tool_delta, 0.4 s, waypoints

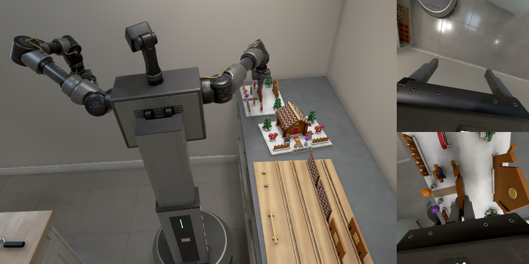R 295 1079 1574, 0 100 -1, 100 0 2, 7. L -712 856 1352, 0 100 0, -100 0 -7, 110. Base. Camera 1189, -7 67 74, 100 10 0

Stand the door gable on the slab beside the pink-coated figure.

R499499503500500500497 L500500500 B500500500
